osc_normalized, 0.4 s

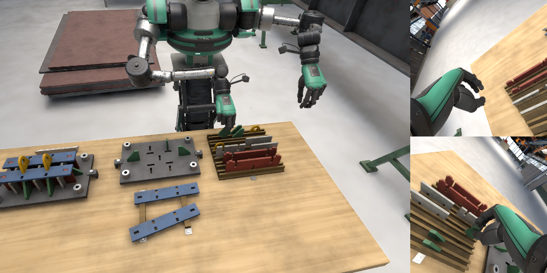R 445 45 127, 5 0 -100, 100 2 5, 3, tips 15 39 124, 24 56 125, 7 57 125, -10 40 60, -21 40 54. L 531 291 286, 0 1 -100, -100 -1 0, 15, tips 15 -32 124, 23 -62 125, 6 -62 125, -10 -40 66, -22 -39 60. Base. Camera 1193 -227 794, -71 17 -68, 19 98 4

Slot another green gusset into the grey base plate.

[-0.008, -0.259, 0.146, -0.005, -0.006, -0.353, 1.00, 0.000, 0.000, 0.000, 0.000, 0.000, 0.000, 0.000, 0.000, 0.000, 0.001, 0.008, -0.019, -0.002, 0.005, -0.006, 0.000, 0.000, 0.000, 0.000, 0.000, 0.000, 0.67, 0.000, 0.000, 0.000, 0.000, 0.000, 0.000, 0.000, 0.000, 0.000, 0.000, 0.000, 0.000, 0.000, 0.000, 0.000, 0.000, 0.000, 0.000]
